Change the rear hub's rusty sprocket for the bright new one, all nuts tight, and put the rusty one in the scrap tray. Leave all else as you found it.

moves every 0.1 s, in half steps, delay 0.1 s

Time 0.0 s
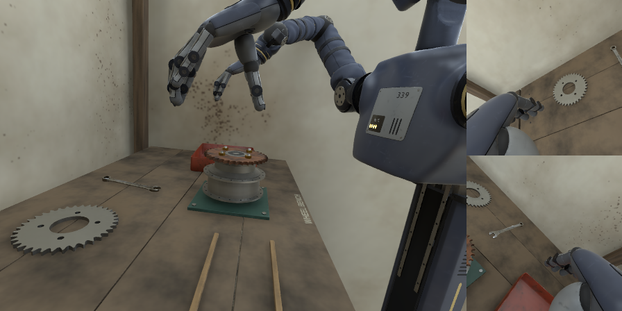C513 R501501436500600500401500488096t515488623i521606624m504606625r487607622l472604602e576429498 L494502336500600500599500512096t515512623i521394624m504394625r487393622l472396602e554484273

hold
Lm500502500
Li498500500m500519499r500511501l500502501
Li496500500m500544485r500542494l502524507
Li495500500m501554462r502563467l506554496
Lm502539457r503549448l507560468
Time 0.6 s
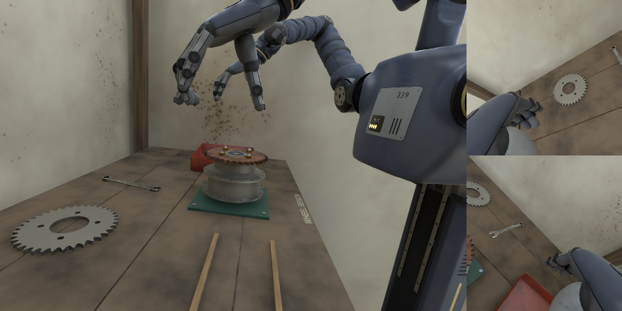C513 R501501436500600500401500488096t515488623i521606624m504606625r487607622l472604602e576429498 L494502336500600500599500512080t515512623i517394624m505440608r488439612l474425609e554484273

Li498500500m502516470l505537455
Lm501504488l501510466
Lm500501494
Lt500499500i500501500m500500496r500499495l500499494
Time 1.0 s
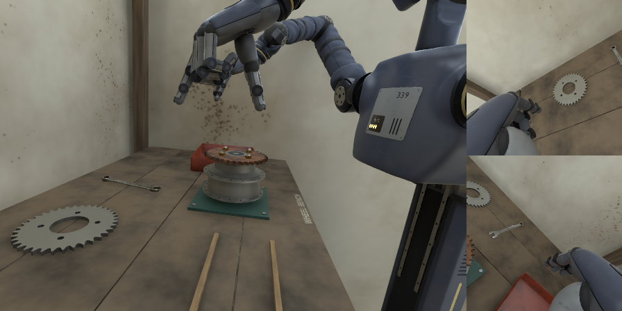C513 R501501436500600500401500488096t515488623i521606624m504606625r487607622l472604602e576429498 L494502336500600500599500512072t515512623i515395624m506456577r490460570l478462563e554484273

R493500505500502500500e493508505 L501502508500506500500t500491501i500509501
R481498510500504500500e483520514 L501506521500514500500t500486501i500512501
R463498524500508500500e476520514 L500512544500526500500t500486499i500515495r500500499
R442498535500512500500 L501518568500540500500t500488493i500514489
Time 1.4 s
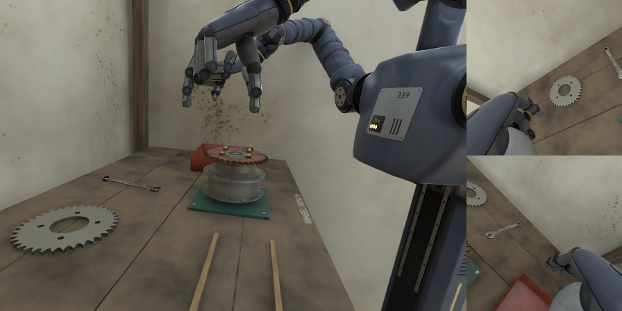C513 R497500439500600500400500491096t515488623i521606624m504606625r487607622l472604602e573432500 L494503341500600500600500501051t515499624i515409624m506456575r490459566l479461560e552485274

R429498542500514500500e465520505 L502524582500548500500t500487485i500513483
R425498544500514500500e461528507 L503526585500552500500t501490485i501511488
R425498544500516500500e464518496 L503526588500554500500t501489489i501510494
R429496542500516503500 L503526591500556500500t501489495i501510499
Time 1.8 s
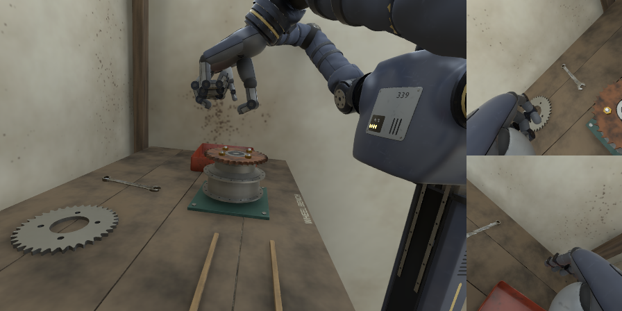C513 R480500448501600500400501503096t515488623i521606624m504606625r487607622l472604602e565437501 L495508360500600499593499463027t516483608i516426608m506456575r490460566l479461560e546488281

R442496535502512501500 L503524585503554500500t501491498i502511500
R461498525502508501500 L504522581503550500500t501491500i501505500
R479498513 L502518567502540501500i501504500
L503514547502528501500t500495500i500502500
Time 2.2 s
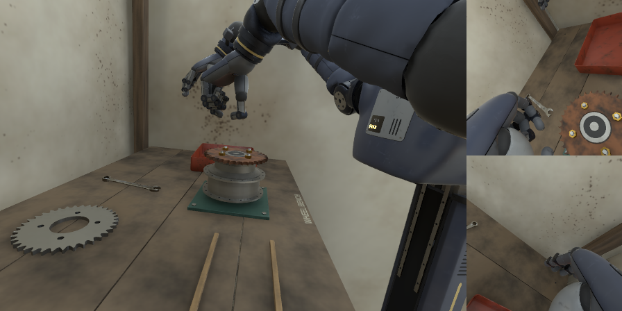C513 R471499454500600500400500509096t515488623i521606624m504606625r487607622l472604602e561437498 L495514379500600500571500430010t517471607i518436608m506456575r490460566l479461560e539493290

L502508525500516500500t499504499i500504499m500500499
L501502508500506500500t500498498i501508497m500500497r500500498l500499498
Lt500501500i500501500m500501500r499500500l500499500
Lt501494498i501504498m500500499r500500499l500500499
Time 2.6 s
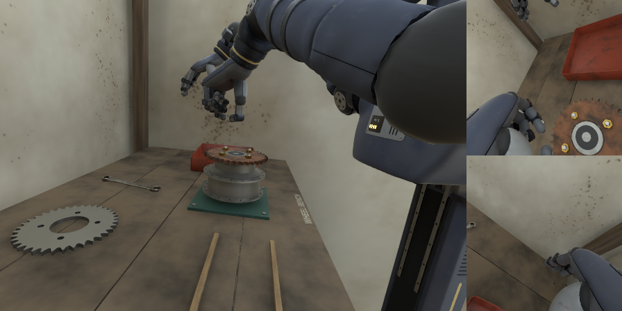C513 R471499454500600500400500509096t515488623i521606624m504606625r487607622l472604602e561437498 L496514381500600500568500426007t517471606i518440607m506457573r490460565l478461559e538494292

Lt500500501i499494502m500500502r500500501l500500501
R500500500 L500508500500498500500t500501501
L498520499500494500500m500500501
L496538499500488500500
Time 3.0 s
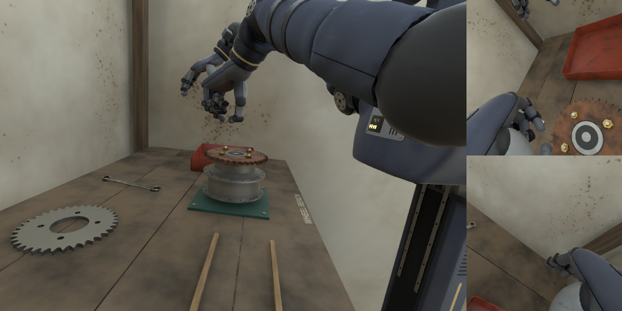C513 R471499454500600500400500509096t515488623i521606624m504606625r487607622l472604602e561437498 L495516381500600500569500428009t517470606i518436608m506457574r490460566l478461559e538495292

L493558499500484500500e506524492
L494562501500484500500e506524492
L497556500500486500500
L498544499500492500500
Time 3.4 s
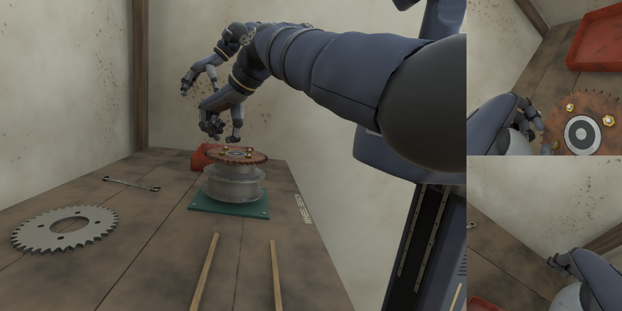C513 R471499454500600500400500509096t515488623i521606624m504606625r487607622l472604602e561437498 L494530381500600500577499437010t517471606i518435608m506457574r490460566l478461559e539500291

L500532500
L500520500
L500512500500498500500
L500506500
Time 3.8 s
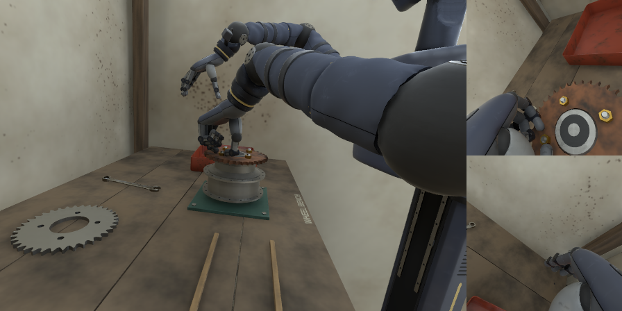C513 R471499454500600500400500509096t515488623i521606624m504606625r487607622l472604602e561437498 L494534381500600500578500437010t517471606i518435608m506457574r490460566l478461559e540503291

L500504500
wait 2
L500502500t500495500i500504501
L498500499500494500500
L500500497500462500500t500497500i500505500
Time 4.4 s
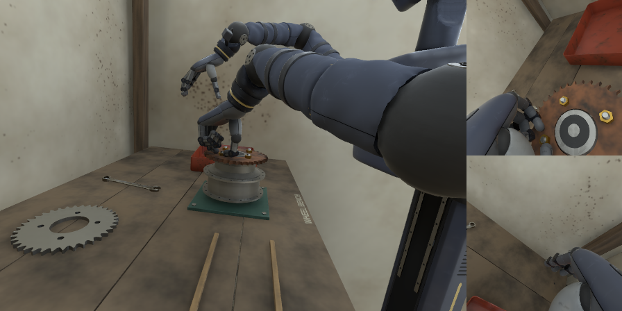C513 R471499454500600500400500509096t515488623i521606624m504606625r487607622l472604602e561437498 L494534381500600500582500442005t517468607i518439608m506457574r490460566l478461559e540503291

L501500498500428500500t500502500i500505500
L502500501500412500500i500505500
L502500501498408499500i500505500
L503500500498406499500t501497498i501502498e466478573
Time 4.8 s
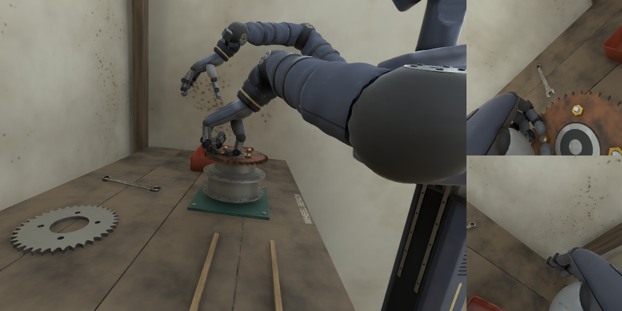C513 R471499454500600500400500509096t515488623i521606624m504606625r487607622l472604602e561437498 L494534381501600501600499504005t517470607i518443608m506457574r490460566l478461559e535503301

L503502500497412500500t501490496i501507495m500500497r500500498l501500498e468456570
L504500498497446500500t502485493i503512492r500500497
Lt502486493i503513492m500500497r500500497l501500497e494484513
Lt502485492i503515491m500500497r500500497
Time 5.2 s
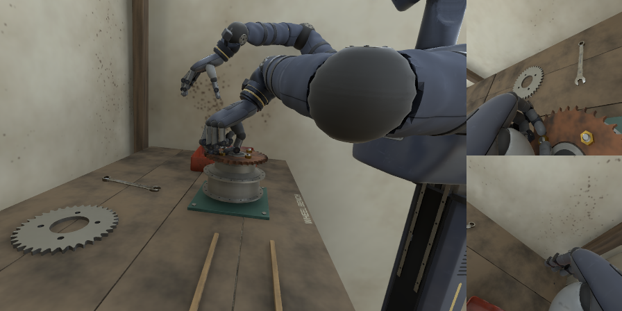C513 R471499455500600500400500509096t515488623i521606624m504606625r487607622l472604602e561437498 L494534381500600500593500536002t518467606i518443607m506457571r490460563l479461557e530497310

L501500498499500502500m500500497r500500497l501500498
Lm500500497r500500497l500500498
L501500498500500500500m500500497r500500497l500500498
Lt501489494i502512493
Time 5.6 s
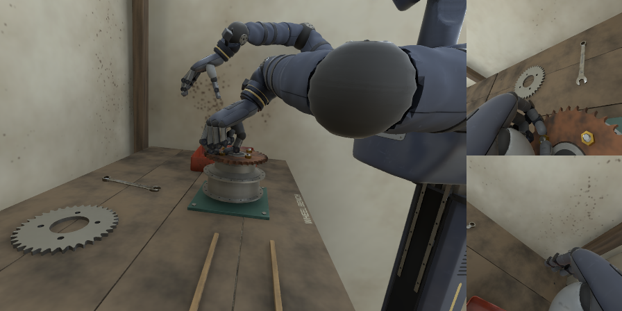C513 R471499454500600500400500509096t515488623i521606624m504606625r487607622l472604602e561437498 L494534381500600500593500536002t518467607i519443608m506457567r490460560l479460554e530496310

Lt500496498i500504498m500500501r500500501l501500500
Lt500501500i500499500m500500502l500500501
Lt500503501i500498500
Lt500504501i500496500l500500501
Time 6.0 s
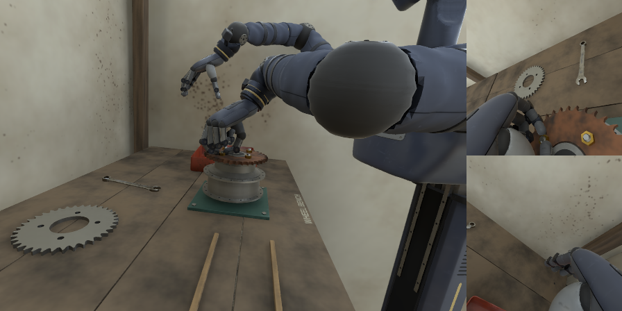C513 R471499454500600500400500509096t515488623i521606624m504606625r487607622l472604602e561437498 L495534380500600500593500536004t518468607i519442608m506457568r490460561l479460555e530496310

Lt500504501
Lt500503500
hold
L500502500500502500500t500502500
L491500495498512506500t500502500e503480487
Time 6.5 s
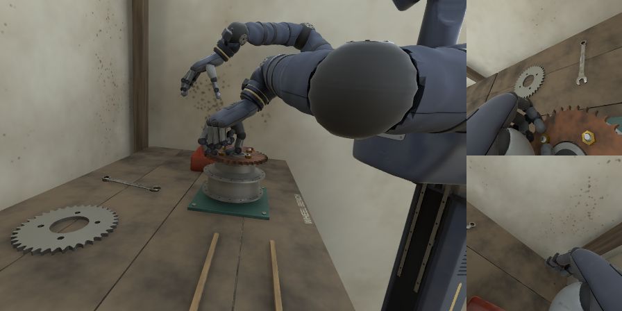C513 R471499454500600500400500509096t515488623i521606624m504606625r487607622l472604602e561437498 L495534380500600500593500536008t518471606i518439608m506457568r490460561l479461555e530496310

L482500493497522510500e506470477
L481500510499524507500e503476487
L488502527500524503500
L513502516500526500500t500498499
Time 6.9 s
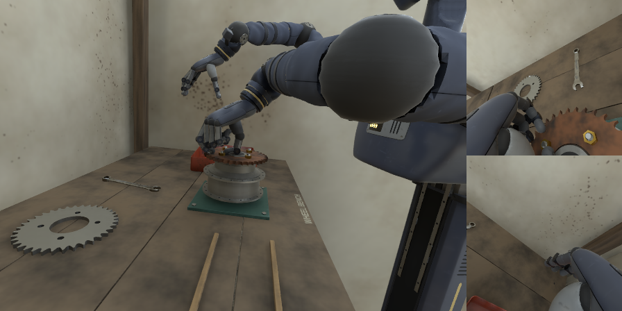C513 R472499454499600500400499509096t515488623i521606624m504606625r487607622l472604602e561437498 L492534382495600499598505521011t518474607i519439608m506457568r490460561l479461555e531491308

L539502491500528500500
L535502467500526500500
L512500458500526500500e528516440
L481502482500526500500t501498500
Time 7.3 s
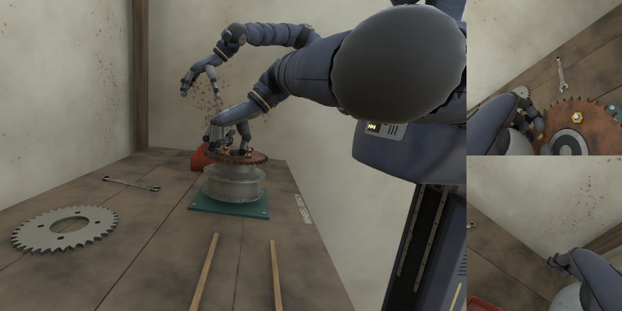C513 R471499455500600500400500509096t515488623i521606624m504606625r487607622l472604602e561437499 L497534379495600500600505501010t519471606i518434609m506457568r490460561l479461555e535493297

L462502518502526501500t500499500i501504498
L471500541500526500500i500500499m500500502r500500502l501500501
L496500543500526500500t501498500i500498500
L515502513502526501500t502496499l500500501
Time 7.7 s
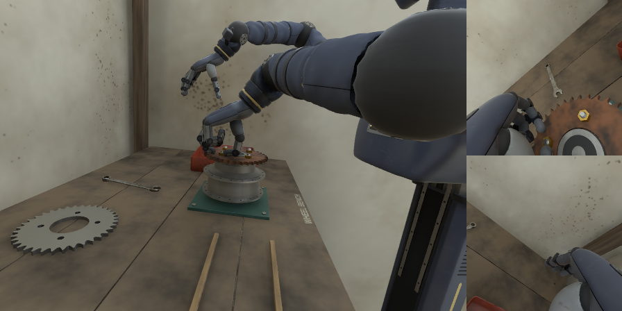C513 R471499454499600501400499509096t515488623i521606624m504606625r487607622l472604602e560436498 L493534382495600500598505481010t515473608i519438607m506457569r490460562l479461556e535494298

L529504480503526500500t505496498
R499502502498502499500 L515502460500526500500
R503498497 L495500459500526500500t501500500
R503496497500500500500 L476500491500524500500t500501500
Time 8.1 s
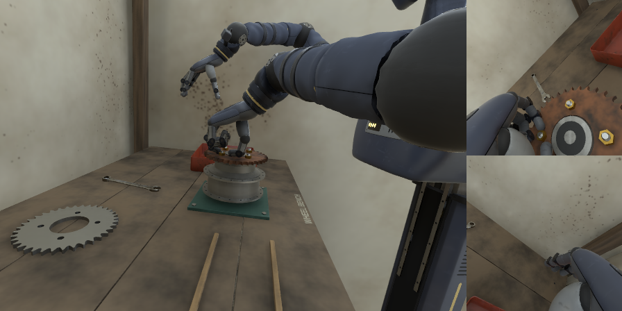C513 R471499455500600500400500510096t515488623i521606624m504606625r487607622l472604602e560437499 L495534377495600502591505460008t519469606i519435608m506457570r490460563l479461557e541495288

L471500533501526498500t499501500i500503499
R497502503 L488500550500526500500i499501500m500500502r500500501l500500501
L511500540502526501500m500500503r500500502l500500502e491494514
L521502509502526501500t503497498m500500502
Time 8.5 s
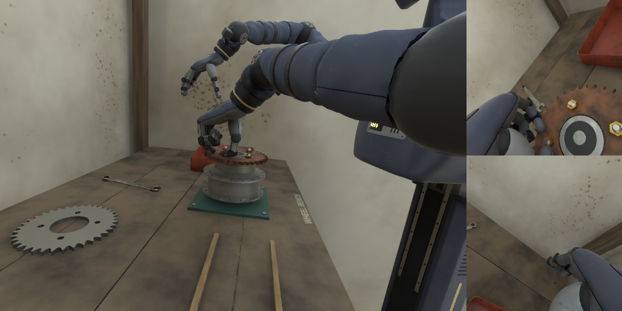C513 R471499453500600500400500509096t515488623i521606624m504606625r487607622l472604602e560437498 L493534382496600502583505445010t515472608i518437608m506457571r490460563l478461557e539495291

L517502467500524500500t502497499
L500500453500526500500t502499500
L481498464500524500500
L476500504501514498500
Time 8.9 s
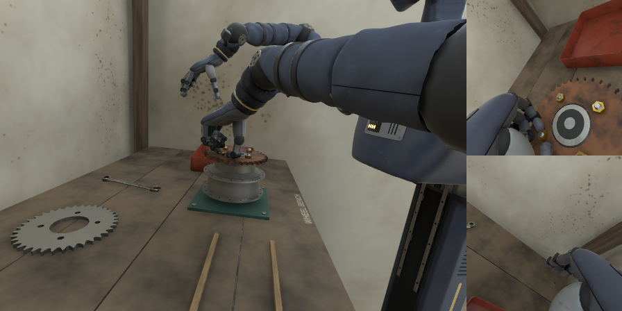C513 R471499454500600500400500510096t515488623i521606624m504606625r487607622l472604602e561437499 L494534378496600503570505429008t518469606i517435609m506457573r490460565l478461559e543495284

L484502541t499501500
L505502551m500500501r500500501
L523500535l501500501
L529502506
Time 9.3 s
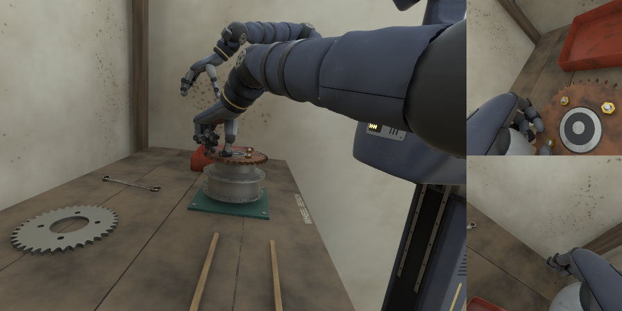C513 R471499453500600500400500509096t515488623i521606624m504606625r487607622l472604602e560437498 L493534382497600504568505427010t512472608i518437608m506457573r490460565l478461559e540495289

L519502477t507497499
R499502507 L495500459
R500498497 L478500464t501500500
L473502498t499500500e491490511
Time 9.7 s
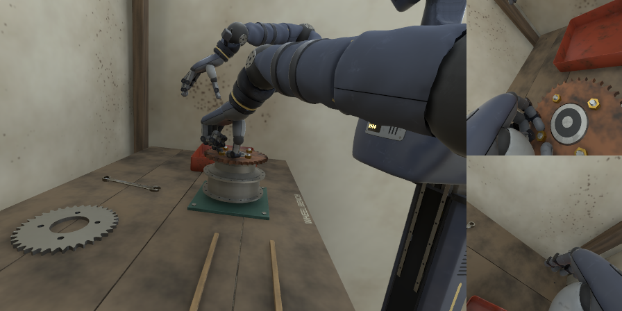C513 R471499455500600500400500510096t515488623i521606624m504606625r487607622l472604602e561437499 L494534378497600504567505426008t519469607i518436608m506457573r490460566l479461559e544496284

L484500539e475488534
R500502503 L506500549e476498535
L525500536
L529502506
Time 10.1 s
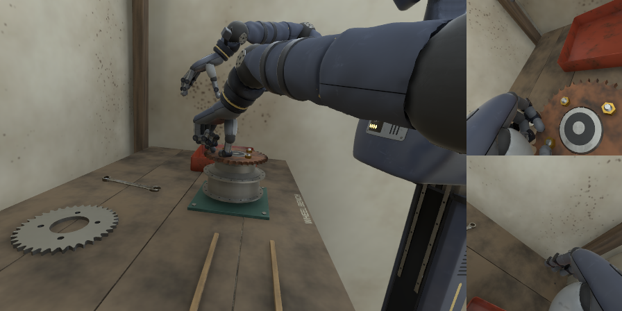C513 R471499453500600500400500509096t515488623i521606624m504606625r487607622l472604602e560437498 L493534383497600504568505427010t511472608i518437608m506457573r490460566l479461559e540495288

R501500506 L520502475
L495502459t504498499
L478500464
L482502472t501500500
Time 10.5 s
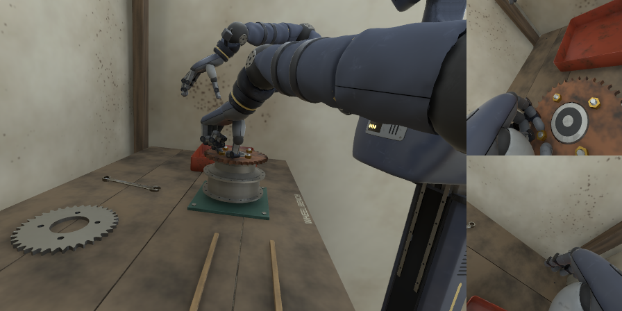C513 R471499455500600500400500510096t515488623i521606624m504606625r487607622l472604602e561437499 L494534378496600504567505426008t518469606i517435609m506457573r490460566l479461559e544496284

L495500488t499501500
R500500500 Lm500500501
R500500503 Lt498501501
L499500502t499500500
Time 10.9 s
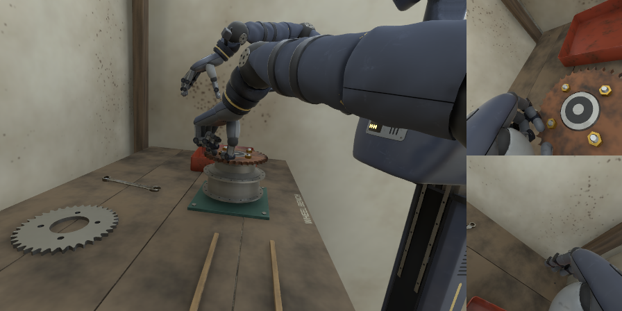C513 R471499454500600500400500510096t515488623i521606624m504606625r487607622l472604602e560437498 L493534376497600504568505426008t518469606i518437608m507457574r490460566l479461559e544496283

hold
L497500513
L491500539
L498500553
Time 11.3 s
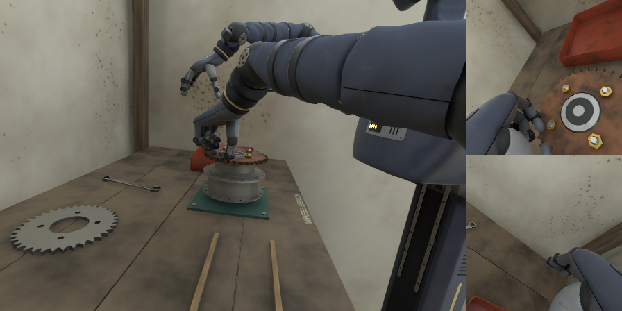C513 R471499454500600500400500510096t515488623i521606624m504606625r487607622l472604602e560437498 L492534378497600504568505426007t517469606i518437608m507457574r490460566l479461559e542496286

L514500545
L528500520e497494503
L530502489500502500500
R502502510 L511502470t507498499
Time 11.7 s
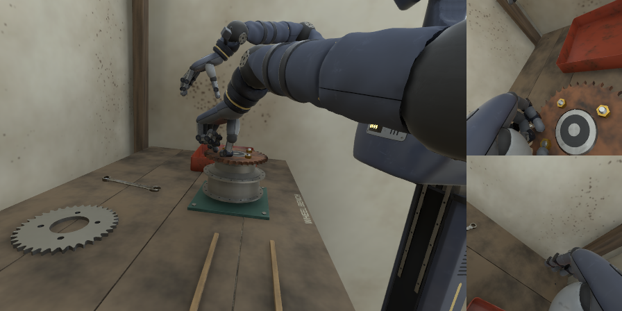C513 R470499453500600500400500509096t515488623i521606624m504606625r487607622l472604602e560437498 L495534382497600505567506426008t515470607i518437608m507457574r490460566l479461559e542495287

L485500462
L474500481t501500500
L476500519t499500500
R500500497 L494500545
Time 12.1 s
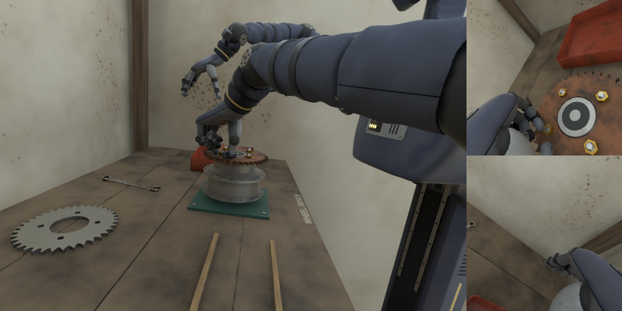C513 R471499454500600500400500510096t515488623i521606624m504606625r487607622l472604602e561437499 L492534378497600504567505426007t518469606i518437608m507457574r490460566l479461559e542495287

L517500545
L529500521
L530502489
R501500508 L511502468t507497499
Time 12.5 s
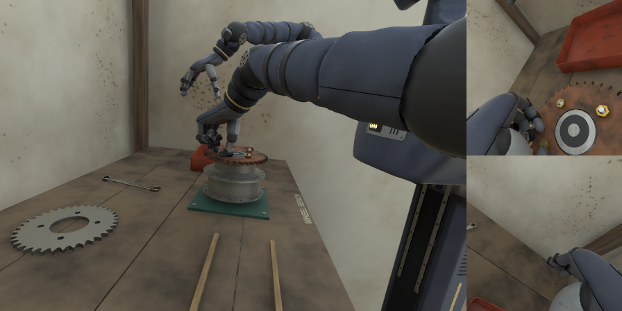C513 R471499453500600500400500509096t515488623i521606624m504606625r487607622l472604602e560437498 L495534382497600504567506426009t515470607i518437608m507457574r490460566l479461559e542496287

R501500506 L485500462e518496476
L474500481t501500500e501494498
L478500521t499501500e480492528
R500500497 L495500547e475496534
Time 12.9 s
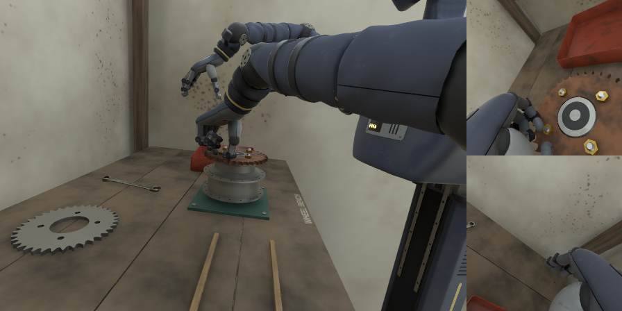C513 R471499454500600500400500510096t515488623i521606624m504606625r487607622l472604602e561437499 L492534378497600504567505426007t519469606i518437608m507457574r490460566l479461559e542495287

L516500544
L528500520
L527502489t506497499
R501502508 L508502465t505497499
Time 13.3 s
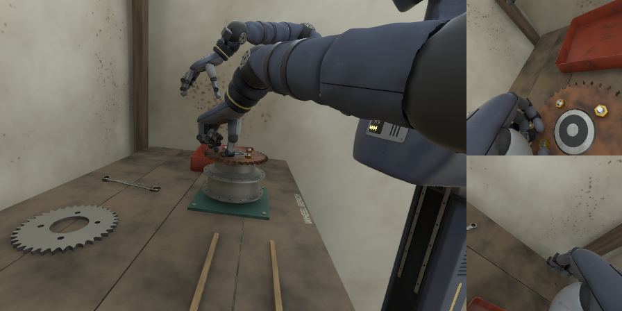C513 R471499454500600500400500509096t515488623i521606624m504606625r487607622l472604602e560438498 L496534382497600504567505426008t517470606i518437608m507457574r490460566l479461559e542495287

L485500459
L474500481t501500500
L479500522t499501500
L495500547
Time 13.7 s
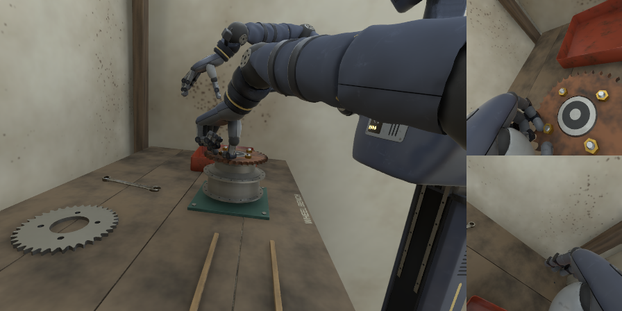C513 R471499454500600500400500510096t515488623i521606624m504606625r487607622l472604602e561438499 L492534378497600504567505426007t519469606i518437608m507457574r490460566l479461559e542495286

R499502504 L514500545t498501500
L526500522
L527502489t506497499
R501502508 L506502464t505497499e525494463
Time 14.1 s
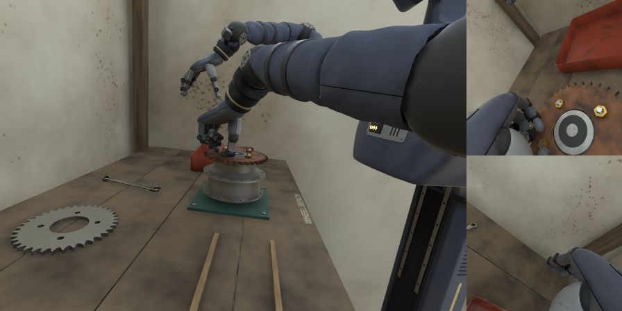C513 R471499453500600500400500509096t515488623i521606624m504606625r487607622l472604602e560438498 L495534383497600504567505426009t516471607i518437608m507457574r490460566l479461559e542495287

L485500459
R499498494 L476500482t501500500
R499498494 L479500522t499500500
L495500547t499501500
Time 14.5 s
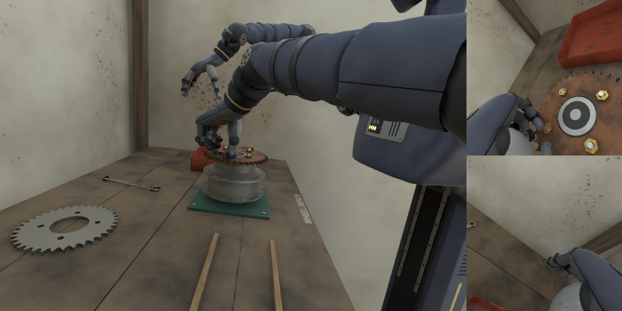C513 R471499454500600500400500510096t515488623i521606624m504606625r487607622l472604602e561438498 L492534379497600504567505426007t519469606i518437608m507457574r490460566l479461559e542495286

L516500547
L528500523
L527502489t506497499
L506502464t504497498
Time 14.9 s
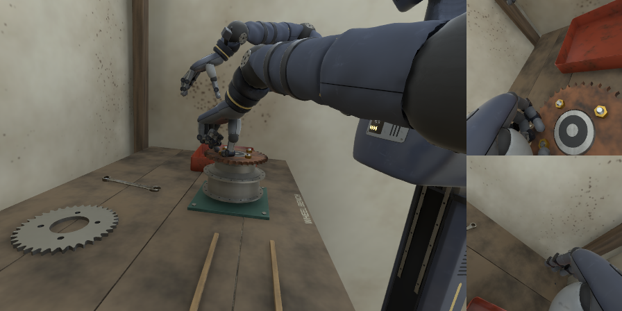C513 R471499454500600500400500509096t515488623i521606624m504606625r487607622l472604602e561438498 L496534382497600504567505426008t517470607i518437608m507457574r490460566l479461559e541495287

R500500503 L485500459
R499498494 L474500481t500500499
L478500521t499501501
L495500547t499501501
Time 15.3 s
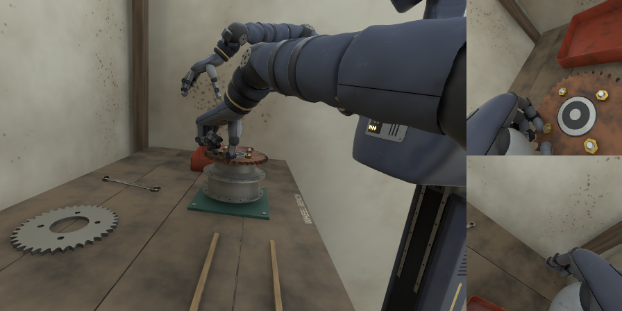C513 R471499454500600500400500510096t515488623i521606624m504606625r487607622l472604602e561438498 L492534378497600504567505426007t518469606i518437608m507457574r490460566l479461559e542495287

L516500547
L529500521e499492502
L529502487t506497499
R501502508 L508502468t507497498
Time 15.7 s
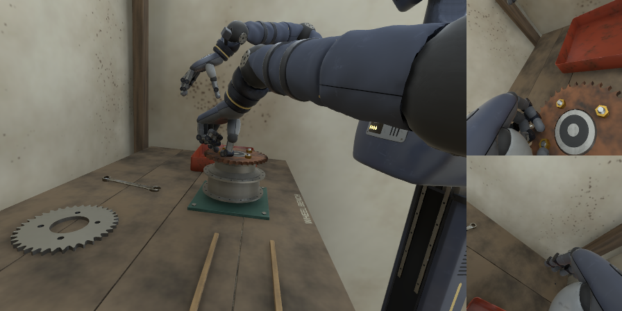C513 R471499453500600500400500509096t515488623i521606624m504606625r487607622l472604602e560437498 L495534382497600504567506426009t515470607i518437608m507457574r490460566l479461559e542494286

L485502462t502499499
L478500467
R499498494 L488500480t499501500
hold
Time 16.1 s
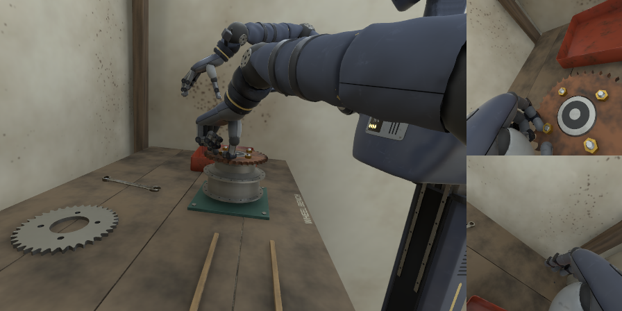C513 R471499454500600500400500510096t515488623i521606624m504606625r487607622l472604602e561437499 L493534376497600504567505426007t518469606i518437608m507457574r490460566l479461559e544495283

R500500500 L502500501
R500500503 L500500503
hold
L499500502
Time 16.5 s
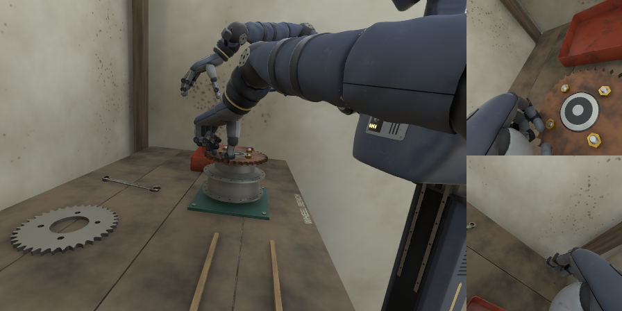C513 R471499454500600500400500510096t515488623i521606624m504606625r487607622l472604602e560437498 L493534376497600504567505426008t518469606i518437608m507457574r490460566l479461559e544495283

L494500526
L492500550
L505500551
L523498535
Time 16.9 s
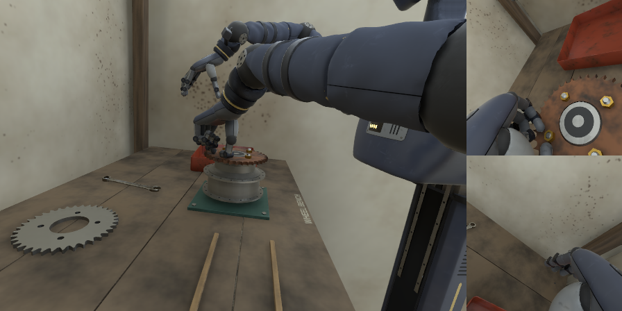C513 R471499454500600500400500509096t515488623i521606624m504606625r487607622l472604602e560437498 L492534381497600503568505427009t515471607i518437608m507457574r490460566l479461559e540495289

L530500504
R501502508 L523502478t507497499
R502502510 L495502462
R501500498 L477500468e512496482
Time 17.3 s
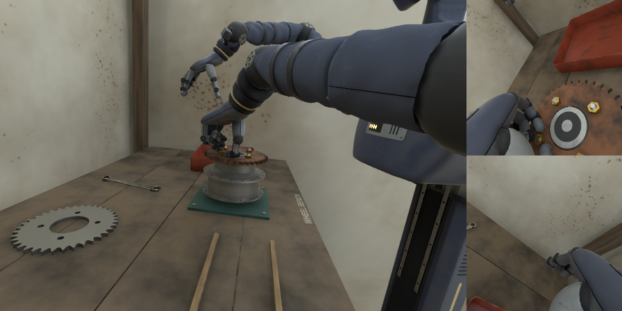C513 R471499455500600500400500510096t515488623i521606624m504606625r487607622l472604602e561437499 L496534380496600504567505426008t518469606i518436608m507457574r490460566l479461559e543495285

R499498492 L474500497t499500500e492492509
L484500536t499501500e476492532
R499500502 L505500548e476498535
L523500535
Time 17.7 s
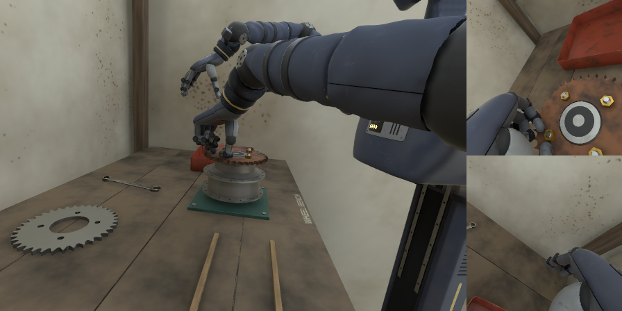C513 R471499454500600500400500510096t515488623i521606624m504606625r487607622l472604602e560437498 L492534381497600503567505426009t515471607i518437608m507457574r490460566l479461559e540494288

L529502506t505498499
L525502476t507497499
R502502510 L498500462t505498499
R500500503 L477500468
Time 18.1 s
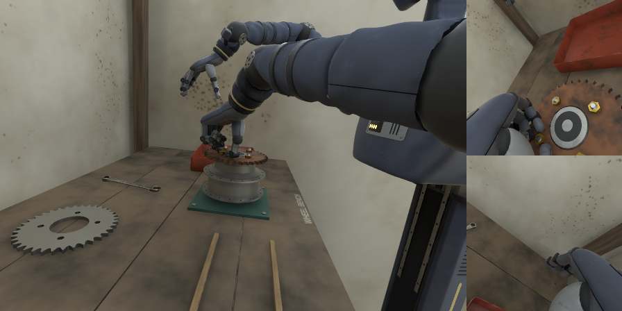C513 R471499455500600500400500510096t515488623i521606624m504606625r487607622l472604602e561437499 L495534379496600504567505426008t518469606i517435609m507457574r490460566l479461559e543495284

R499498494 L474502500t501500500
L485500537t498501500
R500500500 L505498548
L524500537t500499500
